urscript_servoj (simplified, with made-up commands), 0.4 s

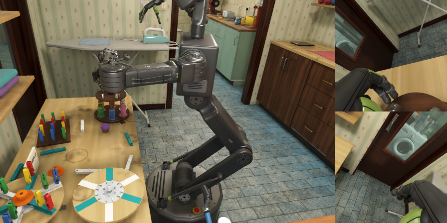R joints 45 110 4 114 113 -93 24, 287 -400 1207, 0 0 -100, 100 0 0, 96, tips 15 -12 123, 21 106 124, 4 106 125, -13 107 122, -28 104 102. L joints 89 31 -91 107 69 -57 35, 474 0 922, 0 0 -100, -69 73 0, 29, tips 15 -25 124, 24 -69 125, 6 -69 125, -10 -40 62, -22 -40 56. Torso joints 371. Base. Camera 106 1141 1437, 2 -87 -49, -100 -6 5
right: servoj([0.7878, 1.9240, 0.0675, 1.9957, 1.9790, -1.6154, 0.4210])
right: rq_move(0)
right: set_thumb([0.015, -0.012, 0.123])
right: set_index([0.021, 0.106, 0.124])
right: set_middle([0.004, 0.106, 0.125])
right: set_ring([-0.013, 0.107, 0.122])
right: set_little([-0.028, 0.104, 0.102])
left: servoj([1.5582, 0.5466, -1.5928, 1.8661, 1.2006, -0.9918, 0.6173])
left: rq_move(178)
left: set_thumb([0.015, -0.025, 0.124])
left: set_index([0.024, -0.069, 0.125])
left: set_middle([0.006, -0.069, 0.125])
left: set_ring([-0.010, -0.040, 0.062])
left: set_little([-0.022, -0.040, 0.056])
set_torso([0.371])
set_base([0.000, 0.000, 0.0000])

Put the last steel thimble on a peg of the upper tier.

left: servoj([1.5580, 0.5456, -1.5925, 1.8711, 1.1968, -0.9941, 0.6240])
left: rq_move(203)
left: set_thumb([0.015, -0.029, 0.124])
left: set_index([0.024, -0.066, 0.125])
left: set_middle([0.006, -0.066, 0.125])
left: set_ring([-0.010, -0.040, 0.066])
left: set_little([-0.021, -0.040, 0.059])
set_base([0.000, 0.000, 0.0002])
